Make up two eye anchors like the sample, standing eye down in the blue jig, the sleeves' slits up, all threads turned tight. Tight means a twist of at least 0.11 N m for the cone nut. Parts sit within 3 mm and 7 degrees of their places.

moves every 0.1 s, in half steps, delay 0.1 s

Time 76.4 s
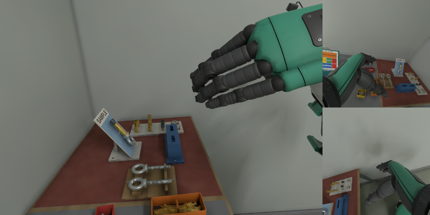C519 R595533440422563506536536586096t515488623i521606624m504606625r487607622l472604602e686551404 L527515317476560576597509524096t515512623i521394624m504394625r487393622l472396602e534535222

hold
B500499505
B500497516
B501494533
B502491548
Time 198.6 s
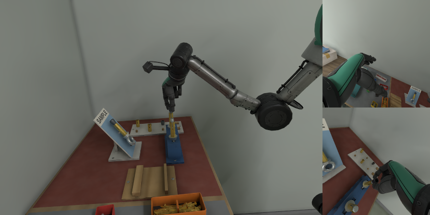C519 R504561424500600501474499597003t512534624i518561625m507545570r490541562l479540556e582560394 L533458285446560559578509562096t515512623i521394624m504394625r487393622l472396602e582487208

Rt507510497
Rt502499499i498501500
Rt501496500i498504500
Rt501496500i499505500
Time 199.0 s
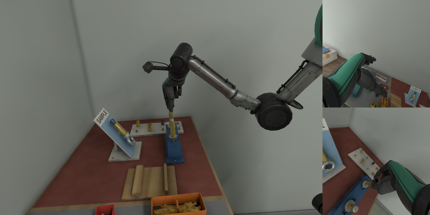C519 R504561424500600501474499597006t516532624i515563625m507545570r490541562l479540556e582560394 L533458285446560559578509562096t515512623i521394624m504394625r487393622l472396602e582487208

Rt497497500i502503500
Rt491500500i507500500
Rt487504500i511496500
Rt488506500i511494500
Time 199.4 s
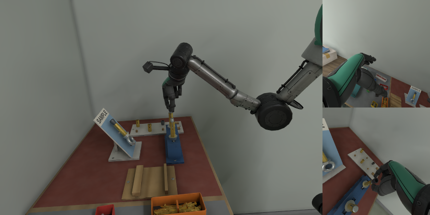C519 R504561424500600501475499597008t508531624i522564625m507545570r490541562l479540556e582560394 L533458285446560559578509562096t515512623i521394624m504394625r487393622l472396602e582487208

Rt495507500i506494500
Rt502509499i499492499
Rt508510499i495490498
Rt509507499
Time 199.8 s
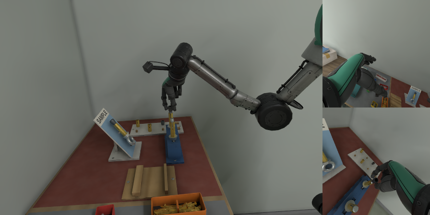C519 R504561424500600501475499597000t504539624i526557625m507545570r490541562l479540556e582560394 L533458285446560559578509562096t515512623i521394624m504394625r487393622l472396602e582487208

Ri496494498
Rt508505499
Rt509506498i496494497
Rt510506498i496494497
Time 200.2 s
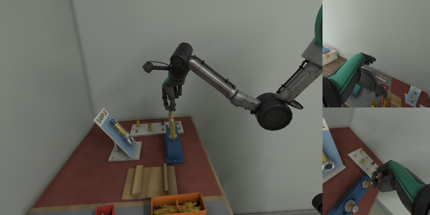C519 R504561424500600501474499597000t506537624i524558626m507545570r490541562l479540556e582560394 L533458285446560559578509562096t515512623i521394624m504394625r487393622l472396602e582487208

Rt510507497i495494497
Rt510508497i495493497
Rt509509497i496492497
Rt508510497
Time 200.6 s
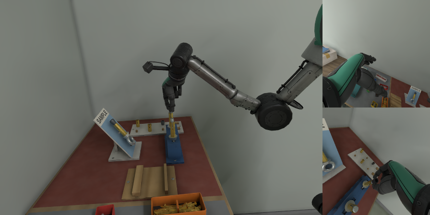C519 R504561424500600501474499597004t513534624i517561625m507545570r490541562l479540556e582560394 L533458285446560559578509562096t515512623i521394624m504394625r487393622l472396602e582487208

Rt503500500i498501500
Rt502498500i499503500
Rt501496500i499505500
R500500500t499497500i500504500
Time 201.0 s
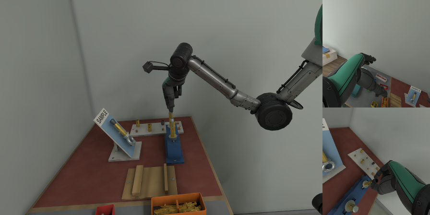C519 R504561424500600501474499597008t516532624i515564625m507545570r490541562l479540556e582560394 L533458285446560559578509562096t515512623i521394624m504394625r487393622l472396602e582487208

Rt493498500i505502500
Rt488502500i510497500
Rt487506500i512494500
Rt492507499i508493499
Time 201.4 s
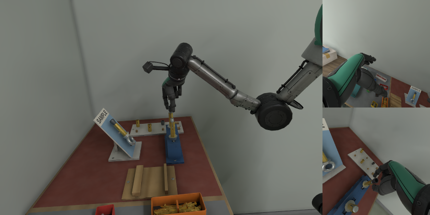C519 R504561424500600501475499597007t505532625i525563626m507545570r490541562l479540556e582560394 L533458285446560559578509562096t515512623i521394624m504394625r487393622l472396602e582487208

Rt499508499i501493499
Rt506510499i496491498
Rt509510499i495490498
Rt509506499i497494498
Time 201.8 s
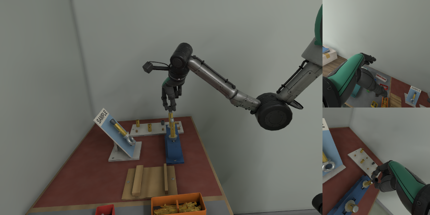C519 R504561424500600501475499597000t504539624i526557625m507545570r490541562l479540556e582560394 L533458285446560559578509562096t515512623i521394624m504394625r487393622l472396602e582487208

Ri497494498
Rt509505499i496494498
Rt509506498i495494497
Rt510507498i495494497
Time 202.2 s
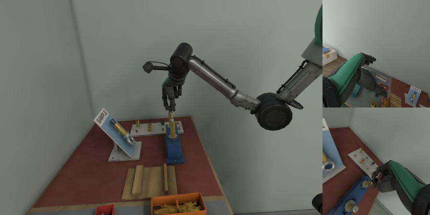C519 R504561424500600501474499597000t506536624i523558626m507545570r490541562l479540556e582560394 L533458285446560559578509562096t515512623i521394624m504394625r487393622l472396602e582487208

Rt510508497i495493497
Rt510509497i496492497
hold
Rt507511496i499491497
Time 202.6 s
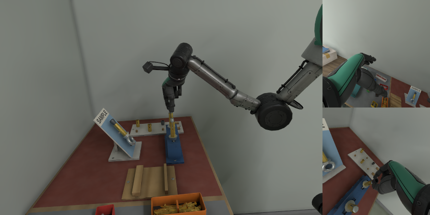C519 R504561424500600501474499597004t514534625i517561625m507545570r490541562l479540556e582560394 L533458285446560559578509562096t515512623i521394624m504394625r487393622l472396602e582487208

Rt503499499i499502500
Rt502496500i499505500
Rt500496500i499505500
Rt496497500i503503500
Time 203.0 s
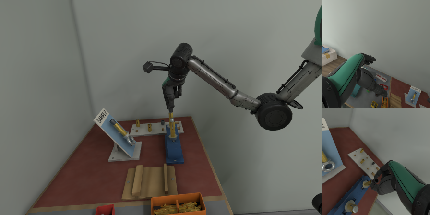C519 R504561424500600501474499597009t517531624i515565625m507545570r490541562l479540556e582560394 L533458285446560559578509562096t515512623i521394624m504394625r487393622l472396602e582487208

Rt490501500i509499500
Rt487505500i512495500
Rt489506500i510494500
Rt496507499i503493499
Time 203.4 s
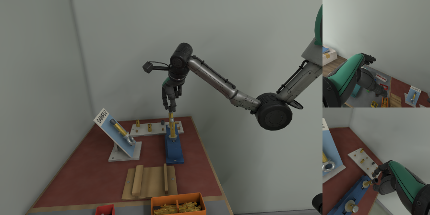C519 R504561424500600501475499597005t503534624i528562626m507545570r490541562l479540556e582560394 L533458285446560559578509562096t515512623i521394624m504394625r487393622l472396602e582487208

Rt503509499i497492498
Rt508510499i495490498
Rt509507500i496493499
hold
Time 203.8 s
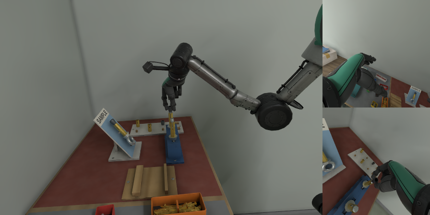C519 R504561424500600501475499597000t505538624i526557626m507545570r490541562l479540556e582560394 L533458285446560559578509562096t515512623i521394624m504394625r487393622l472396602e582487208

Rt508506499i496494498
Rt509506498i496494497
Rt510507497i495494496
Rt510508497i495494497
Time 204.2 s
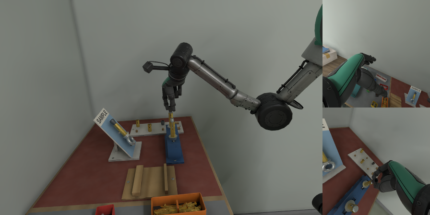C519 R504561424500600501474499597001t507536624i522559625m507545570r490541562l479540556e582560394 L533458285446560559578509562096t515512623i521394624m504394625r487393622l472396602e582487208

Rt510509497
Rt509510497i497492497
Rt508510497
Rt504500500i498501500
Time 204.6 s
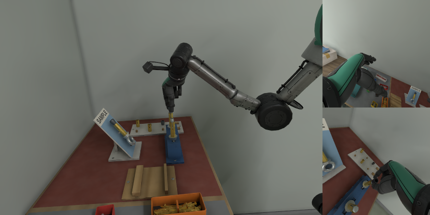C519 R504561424500600501474499597004t515534625i516561625m507545570r490541562l479540556e582560394 L533458285446560559578509562096t515512623i521394624m504394625r487393622l472396602e582487208

Rt502497499i499503500
Rt501496499i499504500
R500500500t498497500i501503500
Rt492499500i506501500
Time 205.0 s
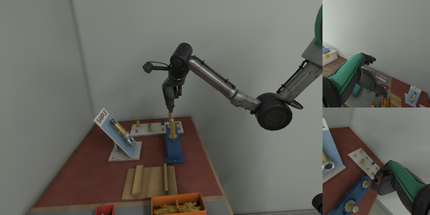C519 R504561424500600501474499597009t516531624i516565625m507545570r490541562l479540556e582560394 L533458285446560559578509562096t515512623i521394624m504394625r487393622l472396602e582487208

Rt487503500i511497500
Rt487506500i511494500
Rt493507500i506494500
Rt501508500i500492499
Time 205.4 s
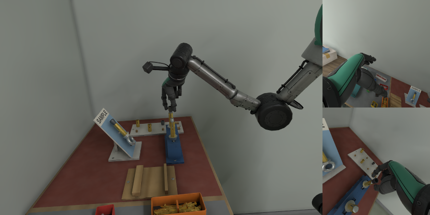C519 R504561424500600501475499597003t502535624i528560626m507545570r490541562l479540556e582560394 L533458285446560559578509562096t515512623i521394624m504394625r487393622l472396602e582487208

Rt507510499i496490498
Rt508510498i495490497
Rt509506499i496494498
Rt509505499
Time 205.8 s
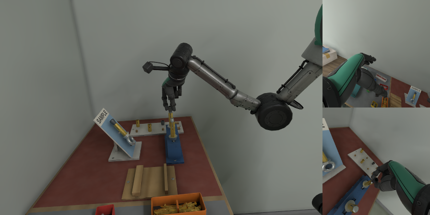C519 R504561424500600501475499597000t504539624i525557626m507545570r490541562l479540556e582560394 L533458285446560559578509562096t515512623i521394624m504394625r487393622l472396602e582487208

Ri496495497
Rt510506498i496494497
Rt510507497i495494497
Rt510508497i495493497
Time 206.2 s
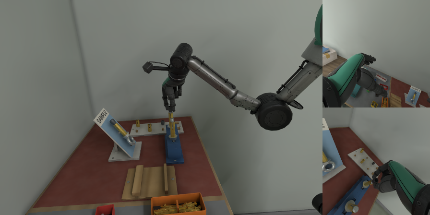C519 R504562424500600501474499597002t508535624i521559625m507545570r490541562l479540556e582560394 L533458285446560559578509562096t515512623i521394624m504394625r487393622l472396602e582487208

Rt510509497i496492497
hold
Rt507511496
Rt502499499i499502500
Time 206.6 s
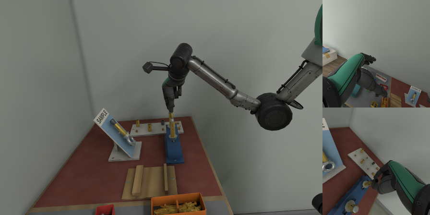C519 R504562424500600501474499597004t516534624i516561625m507545570r490541562l479540556e582560394 L533458285446560559578509562096t515512623i521394624m504394625r487393622l472396602e582487208

Rt501496500i499505500
Rt499496500i499505500
R502500499t494497500i504503500
Rt489501500i509499500
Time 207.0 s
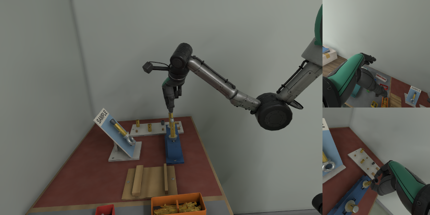C519 R504561424500600501474499597010t515530624i516566625m507545570r490541562l479540556e582560394 L533458285446560559578509562096t515512623i521394624m504394625r487393622l472396602e582487208

Rt487505500i512495500
Rt491507500i509493500
Rt498508499i503493499
Rt505509499i497491498
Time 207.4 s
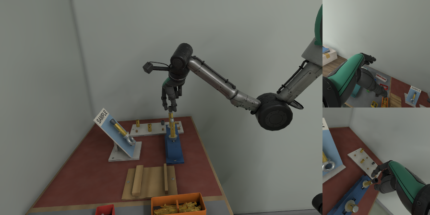C519 R504562424500600501475499597001t502536624i528559625m507545570r490541562l479540556e582560394 L533458285446560559578509562096t515512623i521394624m504394625r487393622l472396602e582487208

Rt508510498i495490497
Rt508506500i495493499
Rt508505499i496494498
Rt508505499i496494498
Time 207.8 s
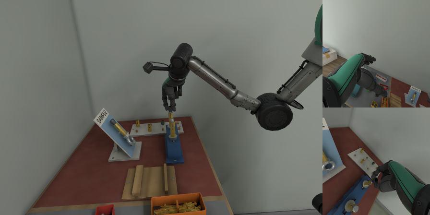C519 R504562424500600501474499597000t505538624i524557626m507545570r490541562l479540556e582560394 L533458285446560559578509562096t515512623i521394624m504394625r487393622l472396602e582487208

Rt509506498i496494497
Rt510507498i496494497
Rt510508497i495493497
Rt510509497
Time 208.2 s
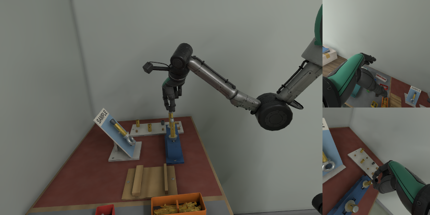C519 R504562424500600501474499597003t509535624i520560626m507545570r490541562l479540556e582560394 L533458285446560559578509562096t515512623i521394624m504394625r487393622l472396602e582487208

Rt509510497i497491497
Ri499491497
Rt503500500i498501500
Rt502497500i499504500
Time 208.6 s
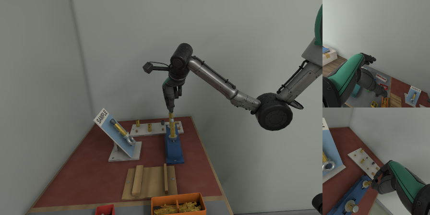C519 R504562424500600501474499597005t516534625i516562626m507545570r490541562l479540556e582560394 L533458285446560559578509562096t515512623i521394624m504394625r487393622l472396602e582487208

Rt501496500i499505500
Rt497497499i502503499
Rt491500499i508500499
Rt487504500i512496500
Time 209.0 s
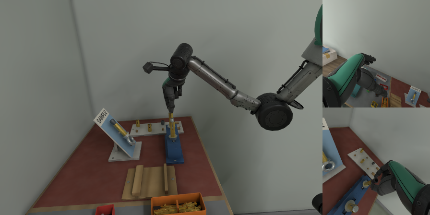C519 R504562424500600501474499597010t513530624i518565625m507545570r490541562l479540556e582560394 L533458285446560559578509562096t515512623i521394624m504394625r487393622l472396602e582487208

Rt488506500i511494500
Rt495507500i505494500
Rt502509499i498492499
Rt507510499i494490498
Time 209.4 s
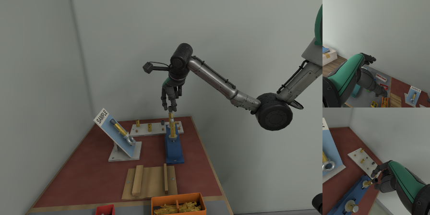C519 R504562424500600501475499597000t503538624i528558625m507545570r490541562l479540556e582560394 L533458285446560559578509562096t515512623i521394624m504394625r487393622l472396602e582487208

Rt509507499
Ri497494498
Rt509506499i497494498
Rt509506498i496494497
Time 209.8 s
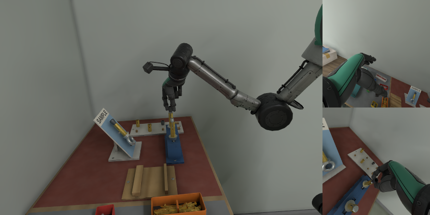C519 R504562424500600501474499597000t505538624i525557626m507545570r490541562l479540556e582560394 L533458285446560559578509562096t515512623i521394624m504394625r487393622l472396602e582487208

Rt509506498i495494497
Rt510507497i495494497
R500500500t510508497i496493497
Rt510510497i497492497
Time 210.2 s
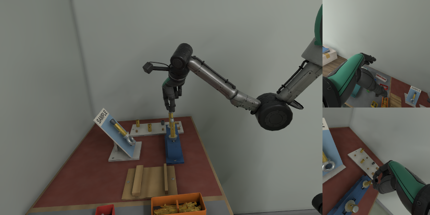C519 R504562424500600501474499597004t510534624i518561625m507545570r490541562l479540556e582560394 L533458285446560559578509562096t515512623i521394624m504394625r487393622l472396602e582487208

hold
Rt504500500i498500500
Rt502498499i499503500
Rt501496500i499505500
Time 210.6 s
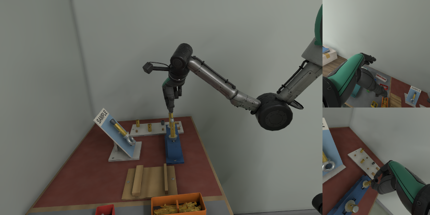C519 R504562424500600501474499597006t516533624i515563626m507545570r490541562l479540556e582560394 L533458285446560559578509562096t515512623i521394624m504394625r487393622l472396602e582487208

Rt498497500i500504500
Rt493498500i505501500
Rt488502500i510497500
Rt487506500i512494500
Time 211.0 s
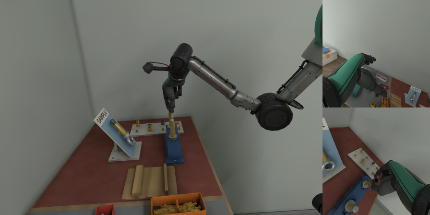C519 R504562424500600501475499597010t510530624i521565626m507545570r490541562l479540556e582560394 L533458285446560559578509562096t515512623i521394624m504394625r487393622l472396602e582487208

Rt492507500i508494500
Rt500508499i502493499
Rt506510499i496491498
Rt508510498i494490497
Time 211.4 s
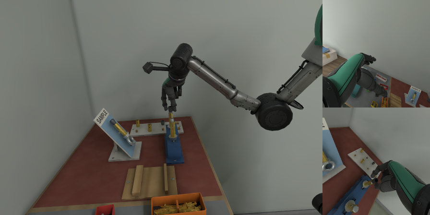C519 R504562424500600501475499597000t504539624i527557625m507545570r490541562l479540556e582560394 L533458285446560559578509562096t515512623i521394624m504394625r487393622l472396602e582487208

Rt508506499i496494498
Rt509505499i497494498
Ri496494498
Rt510506498i496494497
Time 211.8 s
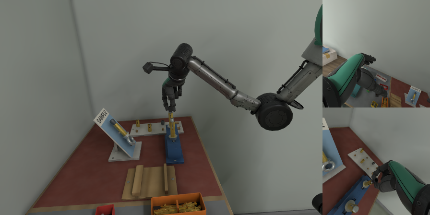C519 R504562424500600501474499597000t506537624i524558626m507545570r490541562l479540556e582560394 L533458285446560559578509562096t515512623i521394624m504394625r487393622l472396602e582487208

Ri495494497
Rt510508497i496493497
Rt510509497i496492497
hold
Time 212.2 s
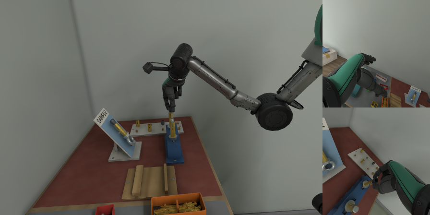C519 R504562424500600501474499597004t511534624i518561625m507545570r490541562l479540556e582560394 L533458285446560559578509562096t515512623i521394624m504394625r487393622l472396602e582487208

Rt508511496
Rt502499499i498502500
Rt501496500i498505500
Rt500496500
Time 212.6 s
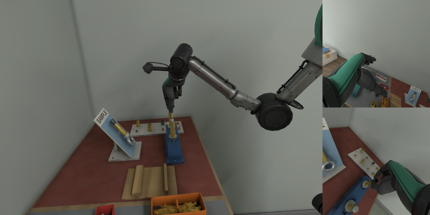C519 R504562424500600501474499597007t516532624i515563625m507545570r490541562l479540556e582560394 L533458285446560559578509562096t515512623i521394624m504394625r487393622l472396602e582487208

Rt496497500i503503500
R500500500t490501500i509499500
Rt487505500i512496500
Rt489506500i510494500
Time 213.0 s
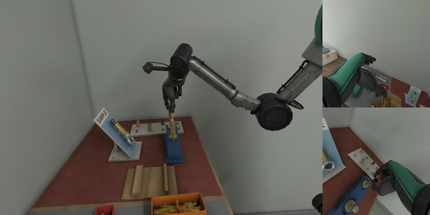C519 R504562424500600501475499597008t507531624i524564625m507545570r490541562l479540556e582560394 L533458285446560559578509562096t515512623i521394624m504394625r487393622l472396602e582487208

Rt497507499i504493499
Rt504509499i498491498
Rt508510499i495490498
Rt508506500i495493499
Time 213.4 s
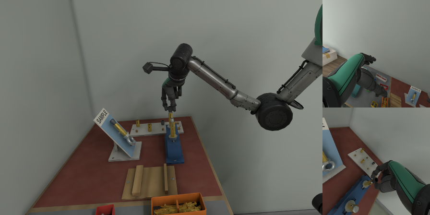C519 R504562424500600501475499597000t504539624i526556625m507545570r490541562l479540556e582560394 L533458285446560559578509562096t515512623i521394624m504394625r487393622l472396602e582487208

Rt508506499i496494498
Rt508506499
Rt509506498i496494497
Rt510507498i496494497
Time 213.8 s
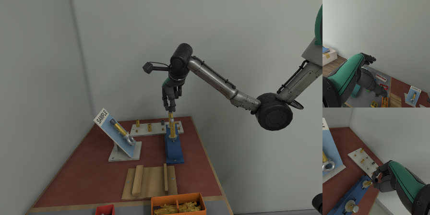C519 R504562424500600501474499597000t506537624i524558625m507545570r490541562l479540556e582560394 L533458285446560559578509562096t515512623i521394624m504394625r487393622l472396602e582487208

Rt510508497i495494497
Rt510509497i495493497
Rt509510497
Rt508510496
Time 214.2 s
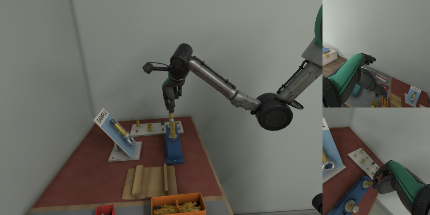C519 R504562424500600501474499597004t513534625i517561625m507545570r490541562l479540556e582560394 L533458285446560559578509562096t515512623i521394624m504394625r487393622l472396602e582487208

Rt503500499i499501500
Rt502497499i499504500
Rt501496500i499505500
Rt498497500i501503500
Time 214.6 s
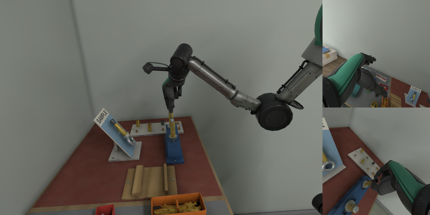C519 R504562424500600501474499597008t517531624i515564625m507545570r490541562l479540556e582560394 L533458285446560559578509562096t515512623i521394624m504394625r487393622l472396602e582487208

Rt492499500i506501500
Rt487503500i511497500
Rt487506500i511494500
Rt493507500i506493500
